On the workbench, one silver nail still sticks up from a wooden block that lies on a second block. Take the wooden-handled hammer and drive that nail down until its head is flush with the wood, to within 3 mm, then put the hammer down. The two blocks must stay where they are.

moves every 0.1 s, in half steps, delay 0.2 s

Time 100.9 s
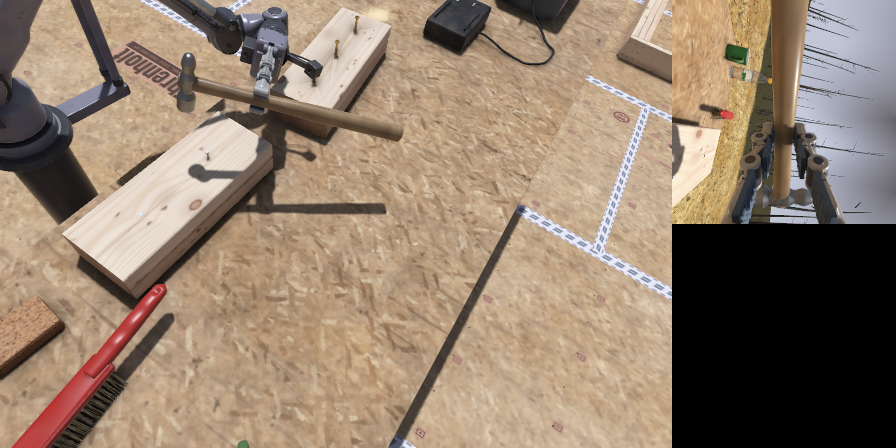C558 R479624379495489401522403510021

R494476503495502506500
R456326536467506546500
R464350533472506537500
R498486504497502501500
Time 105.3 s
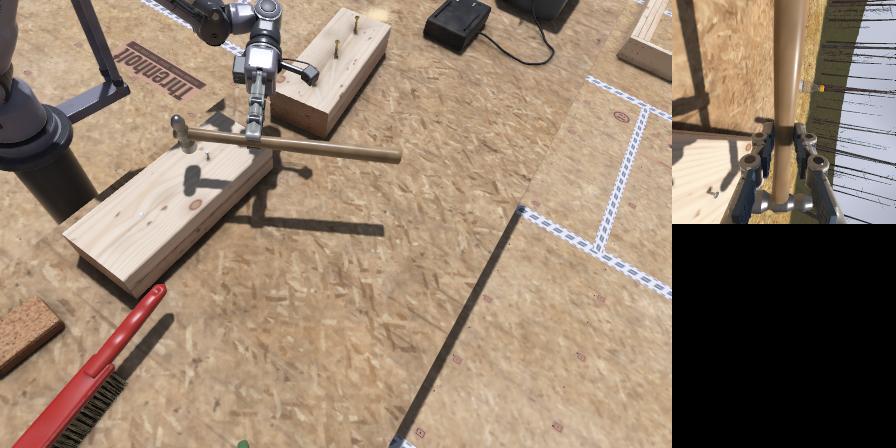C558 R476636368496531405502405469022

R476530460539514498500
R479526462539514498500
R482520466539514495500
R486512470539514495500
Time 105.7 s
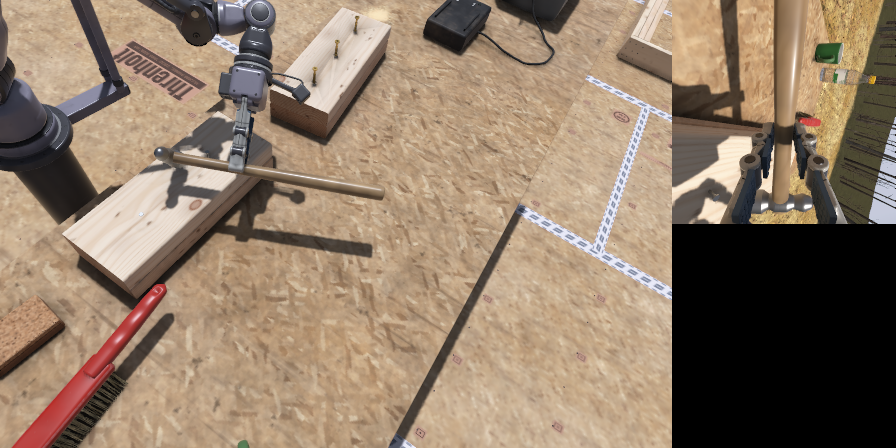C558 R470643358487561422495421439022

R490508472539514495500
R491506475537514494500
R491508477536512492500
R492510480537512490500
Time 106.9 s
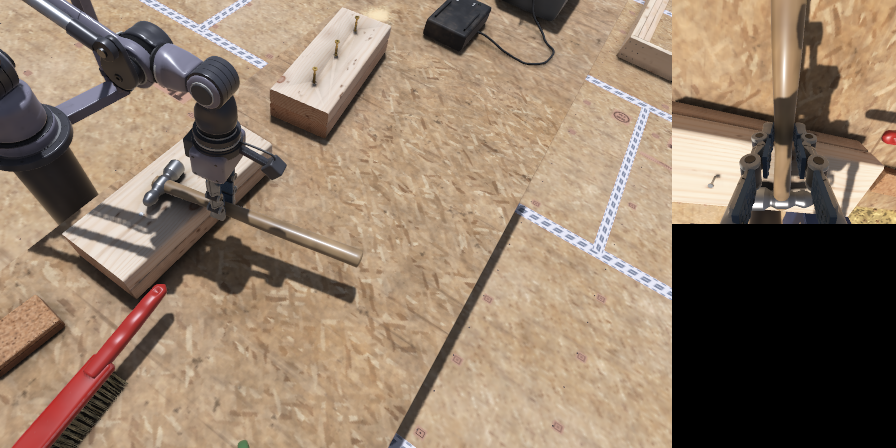C558 R465652345496600500464499407022

R500504500507500495500
hold
hold
hold
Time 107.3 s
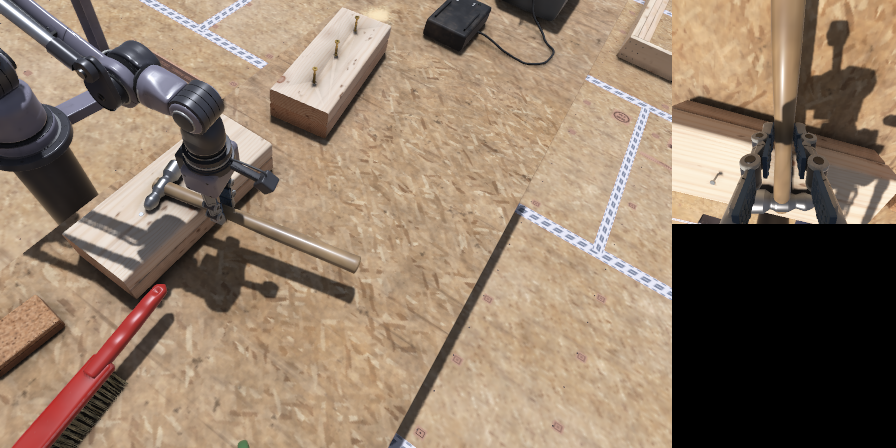C558 R465653345500600507463507407022

R500502500501502498510
R500504500
R508512497502500501500
R514518494501500503500
R516522495
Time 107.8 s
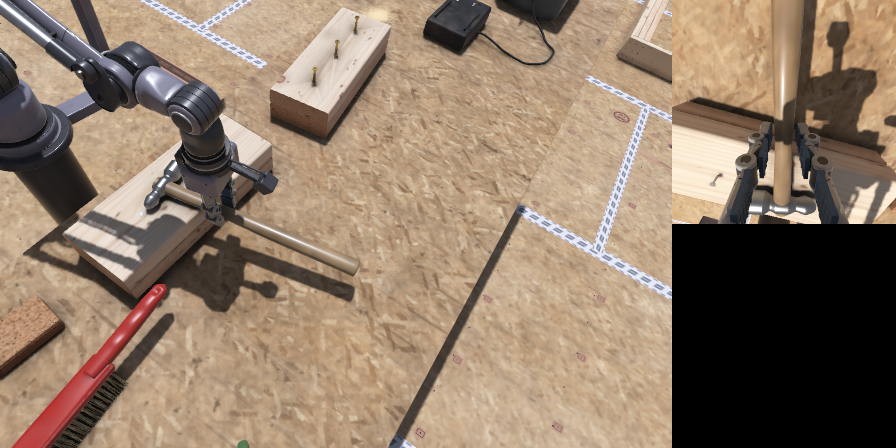C558 R465654345501600508463507407032

R515520497499500502500
R510512498
R503504499499500502500
hold
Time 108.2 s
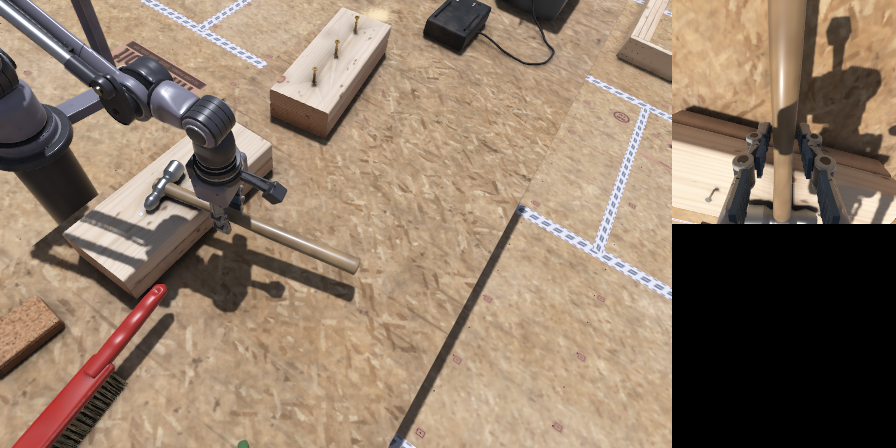C558 R469658344499600508463507407032

hold
R501500498500500500468
hold
hold
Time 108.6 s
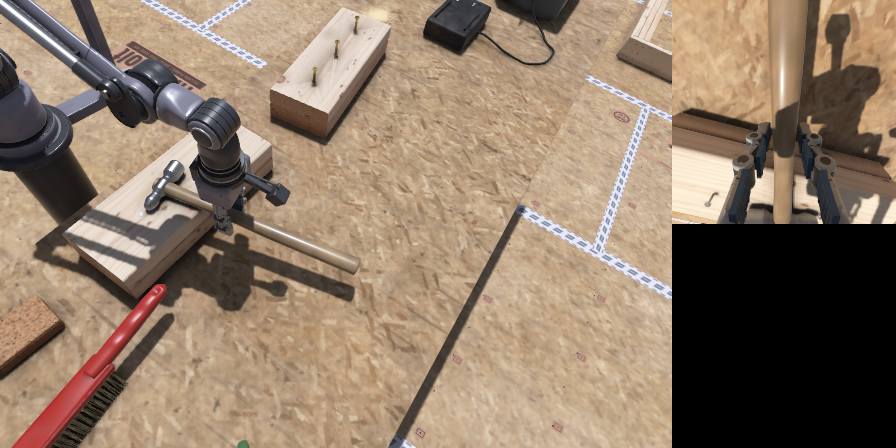C558 R469659344498600507463506407032

hold
hold
hold
R500494500492500503500
R500488500484498505500
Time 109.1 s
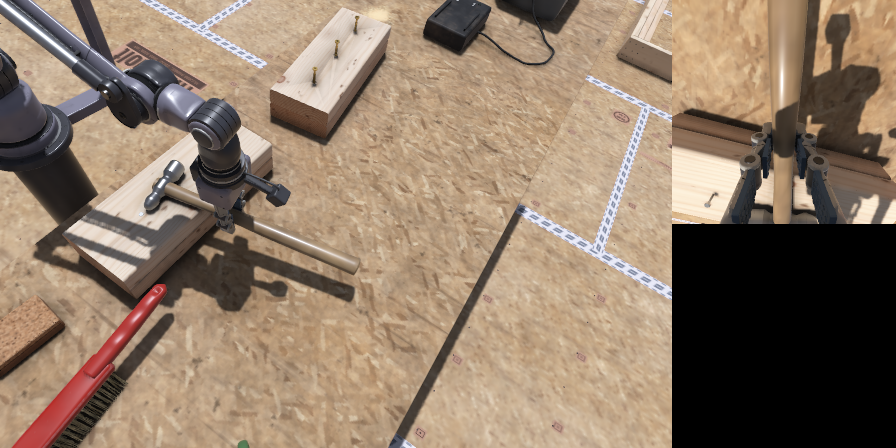C558 R469659344498600507463506407022

R501482503475496509500
R502478505467494512500
R503476508461490514500
R503476511459488514500
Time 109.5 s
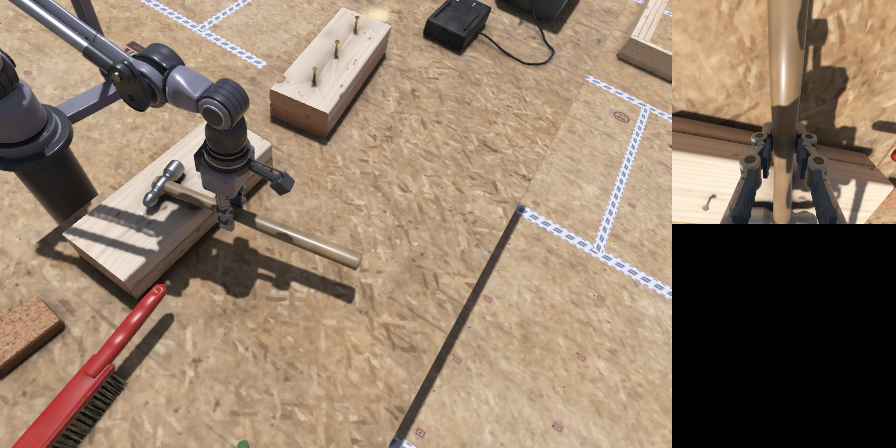C558 R469655344492599489465487407022

R504478514459488514500
R503480515457486513500
R507482517458484512500
R509482521457482509500
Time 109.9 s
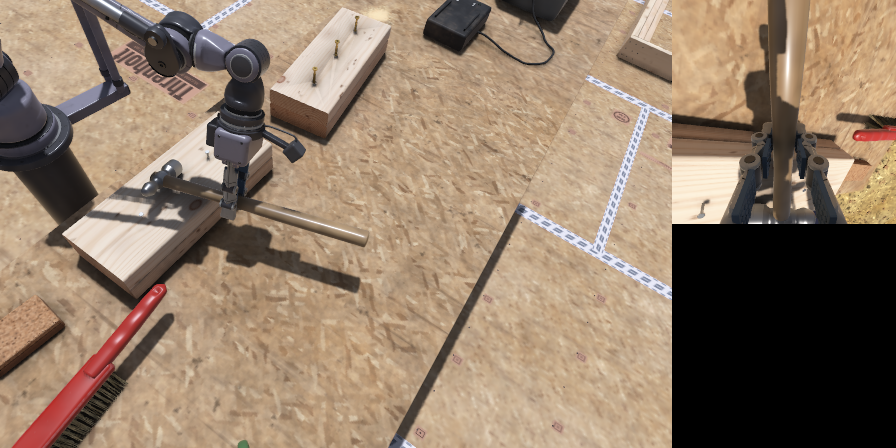C558 R470651346486591462475459412022

R512482524457482509500
R514482530458484507500
R516476533458484507500
R522466536457484505500
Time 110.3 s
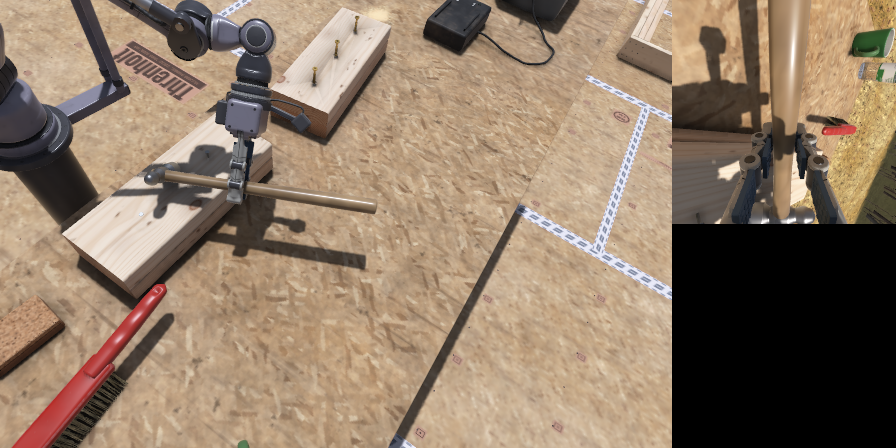C558 R472647352488570429491429431022

R526460541457486505500
R528458542455486504500
R531458544455488504500
R535462545456490502500
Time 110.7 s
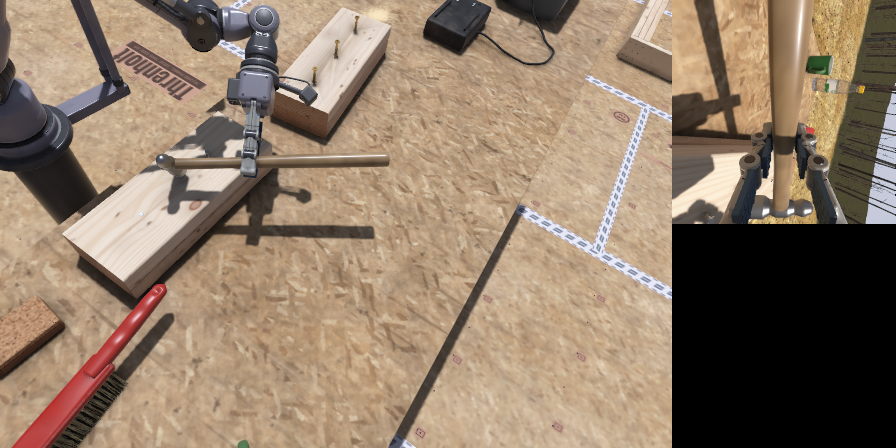C558 R478640361497543410499410457022

R537470546457492500500
R536478544460494499500
R530488534469496499500
R522496523478498500500
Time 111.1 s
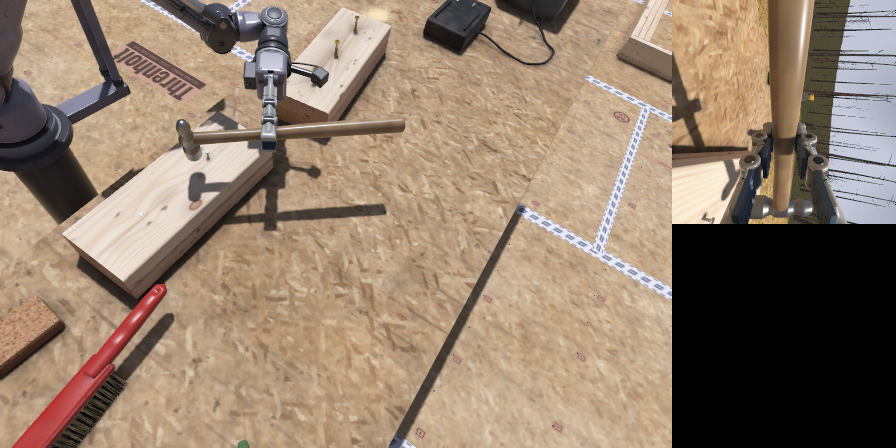C558 R485633370503512401500401488022

R512498511488500501500
R505498503496500503500
hold
hold
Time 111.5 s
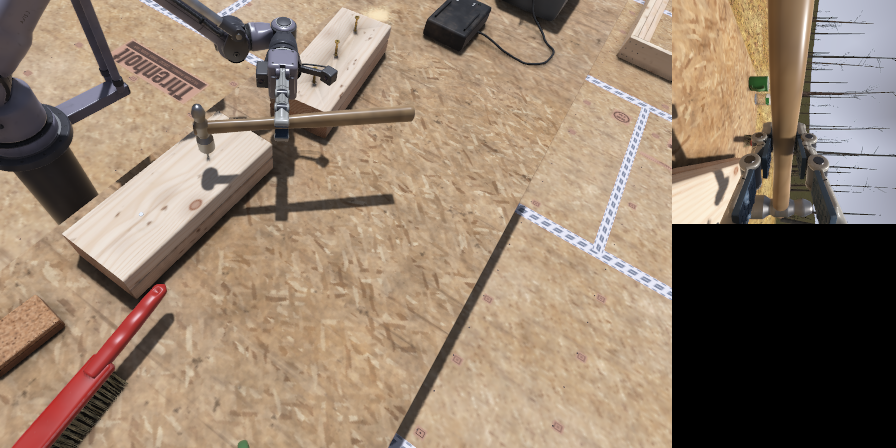C558 R489633374504502400500400498022

hold
R500498500498500504500
R488474514490502515500
R468434540474506536500
R478504534489504517500
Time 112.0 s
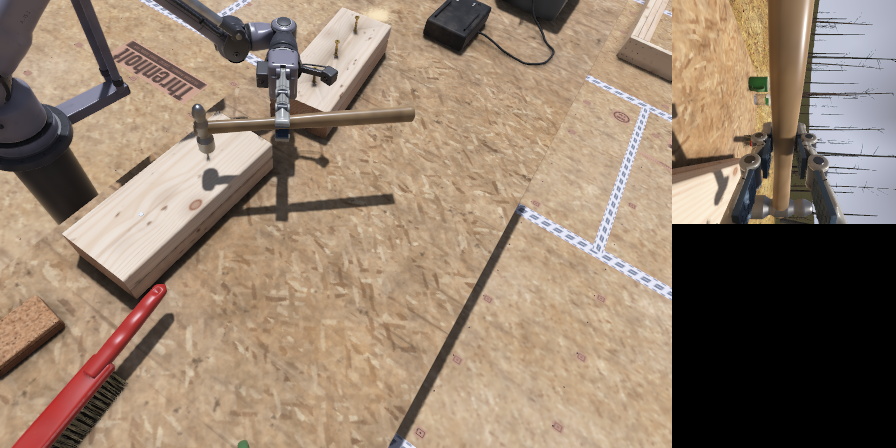C558 R488632374504501400501400499022

R517670493528496463500
hold
R488432510484504521500
R465318529467508546500
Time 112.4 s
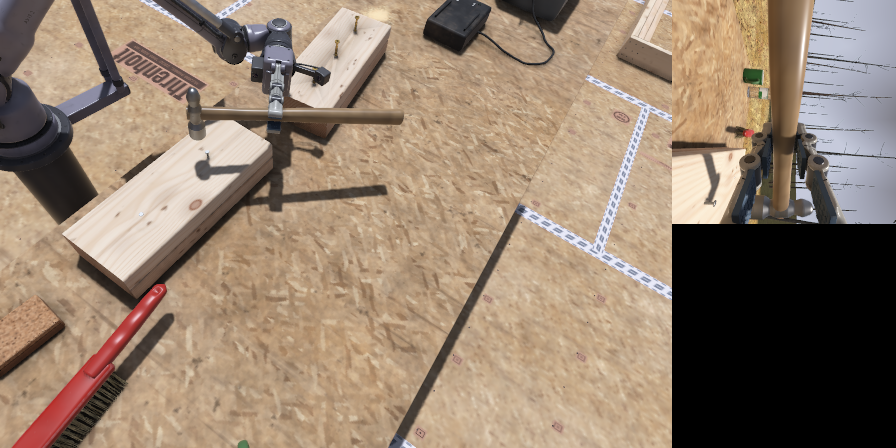C558 R488647376504504400497400496025

R475372521476506533500
R505522496505500494500
R535686471538492450500
R530666473533494454500
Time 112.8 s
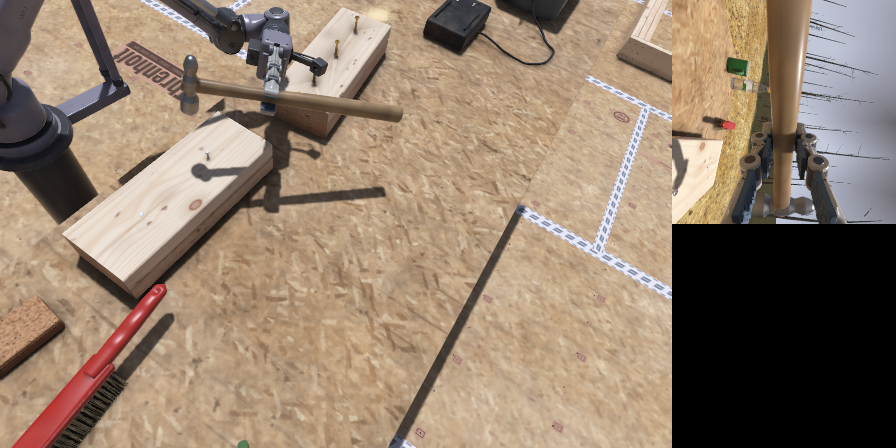C558 R483624380501489401519402511021

R490448506488502514500
R465322529468508544500
R474362525476506533500
R500504500502500496500
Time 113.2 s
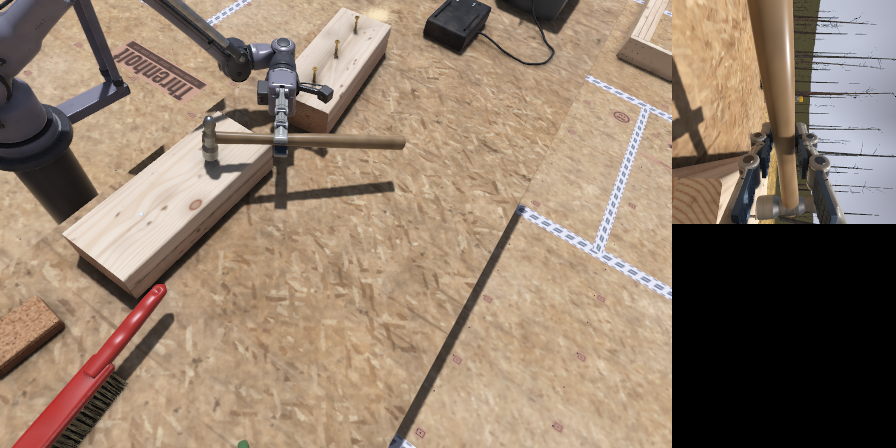C558 R485633379502494400510401506023

R533668472533494454500
R534680470537494452500
R494474503494502508500
R465326529468508544500
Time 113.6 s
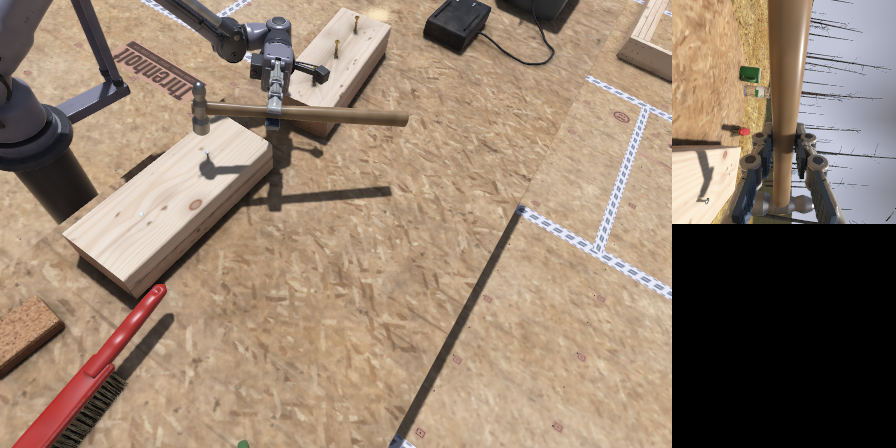C558 R488645377503503400499400497023

R471350525472506535500
R496484503499500502500
R528652476531492458500
R536692469539492448500
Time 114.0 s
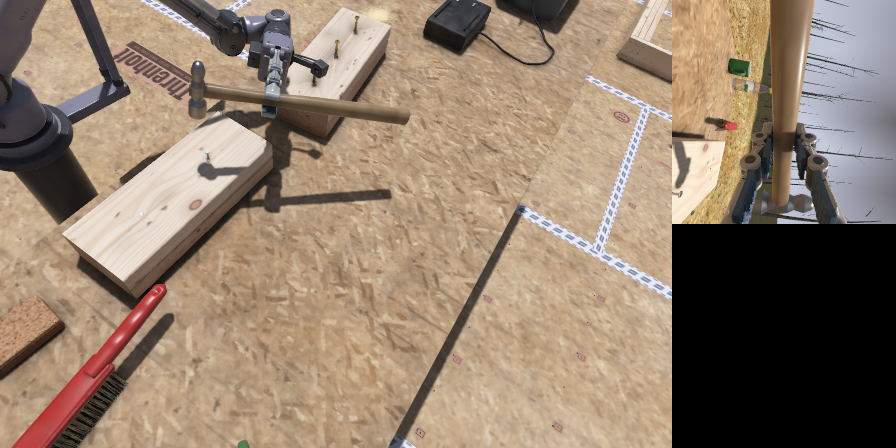C558 R483624380501489401519402511021

R500500500499502502500
R465328527468510549500
R468340526471508541500
R493466505495502509500
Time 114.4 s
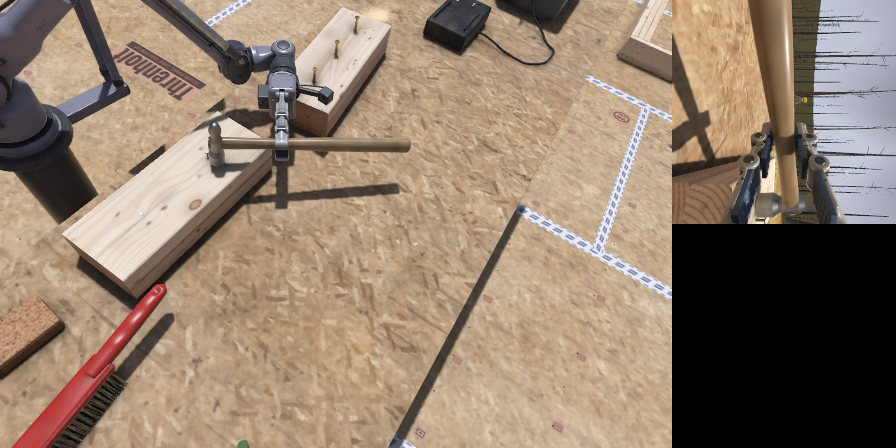C558 R486637378502497400507400503022

R527636478526494464500
R537704468540492446500
R505524496505500494500
R465332527469508547500
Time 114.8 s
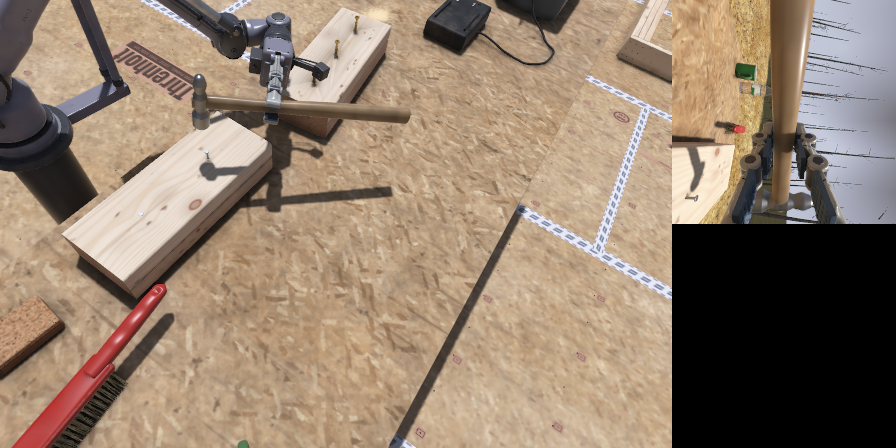C558 R486636378502498400507400502021

R467334528470506541500
R489450508492502511500
R524622481524494467500
R540712467543492444500
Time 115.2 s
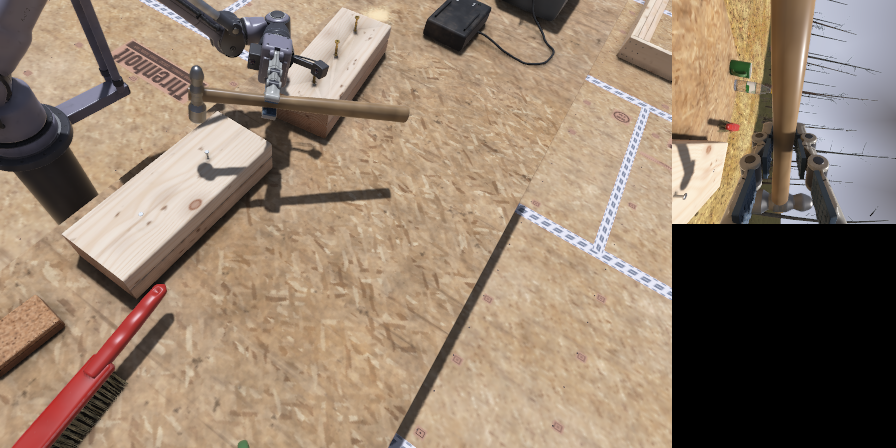C558 R483624380501490401517402510021

R509546491508500489500
R469344524470508545500
R466330530469506547500
R486438509488504519500
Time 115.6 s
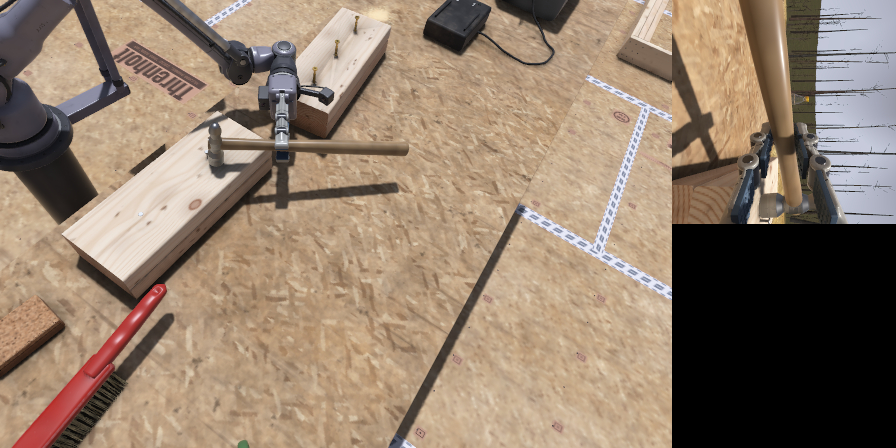C558 R488645377502502400499400498022

R520606483521496473500
R541722465546490438500
R526600480528494465500
R495412504497500510500
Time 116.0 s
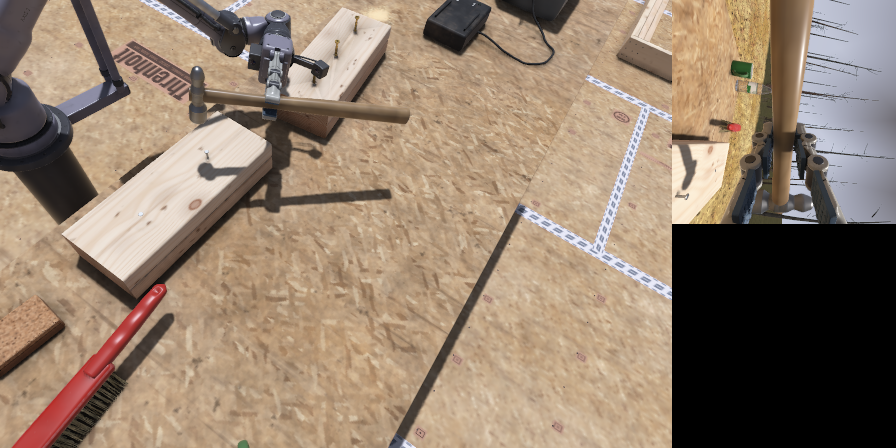C558 R487641377502501400502400499021

R488380514488500519500
R493442505
hold
hold
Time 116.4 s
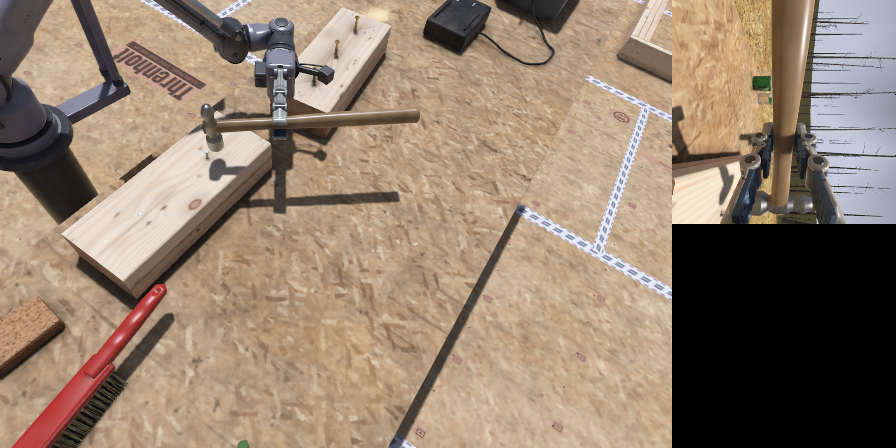C558 R487634377504503400500400497021

R464456517481504524500
R441444526471508539500
R478572491504502497500
R528698451537496452500
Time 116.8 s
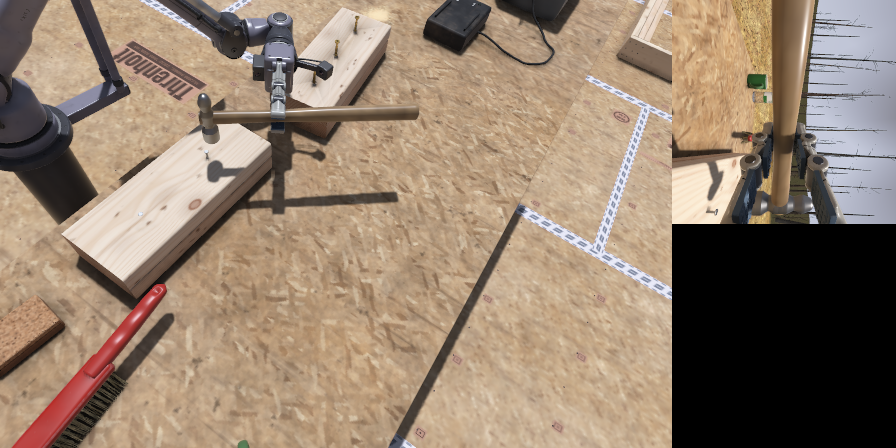C558 R482627380502494400511401506021

R512568481511498483500
R469362538472506540500
R461330548466506543500
hold
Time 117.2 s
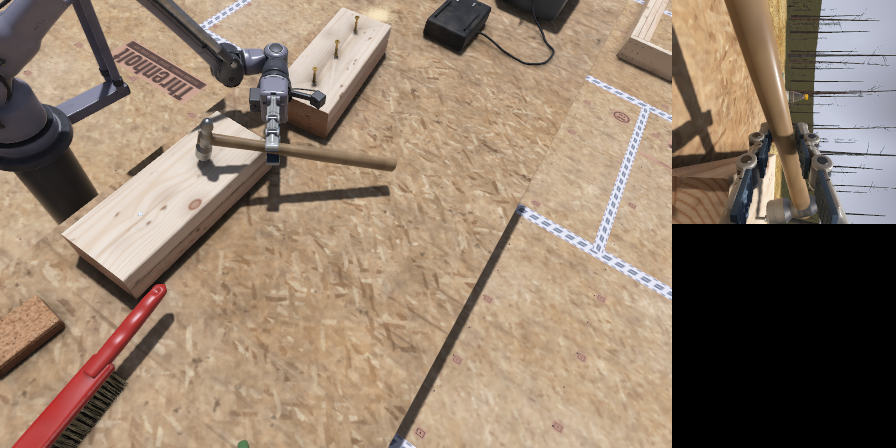C558 R483646375503501400501400499023

R519588476519496476500
R546714443547492441500
R520592474518498474500
R472374535472506535500
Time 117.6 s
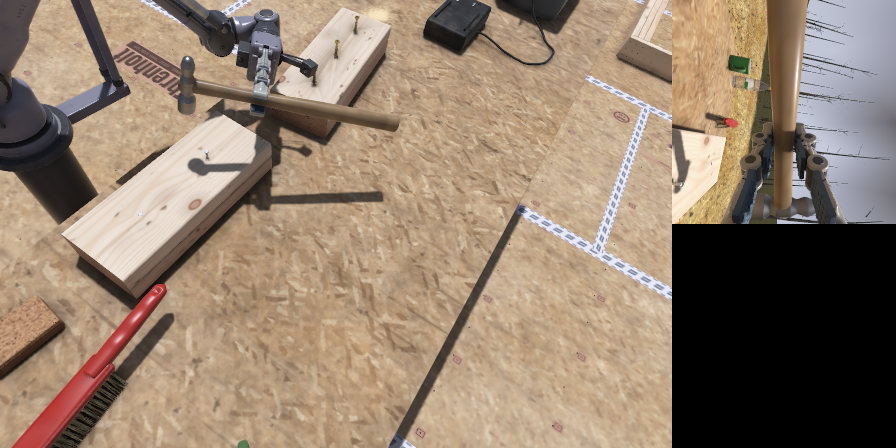C558 R482639377503499400506400501021

R460324551464506547500
R478410525481504524500
R516570479515498481500
R546710443545492440500
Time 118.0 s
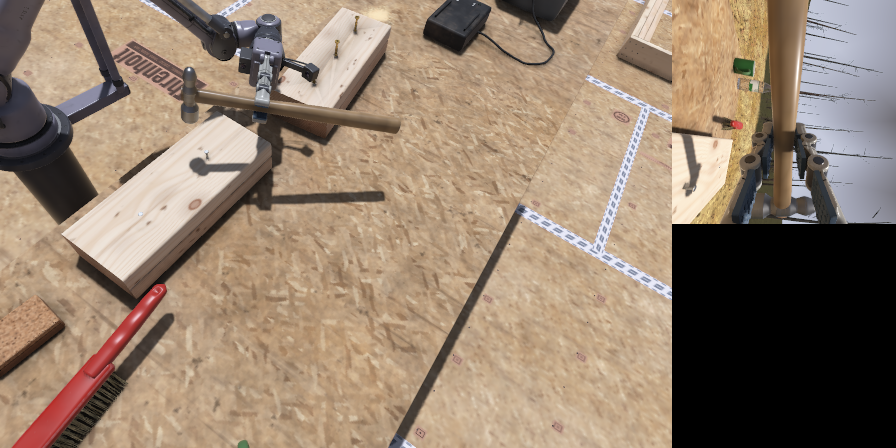C558 R478625381501488401520403512021

R523612469523496469500
R474386532476504533500
R461322552464506547500
R476396528480504526500
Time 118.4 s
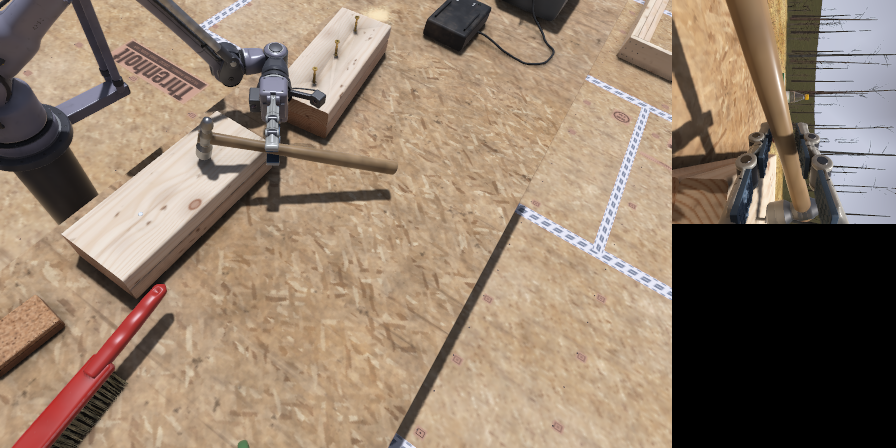C558 R483643376503501400503400499022

R513556484511498483500
R544706446543492444500
R528632465526496464500
R478404525479504527500
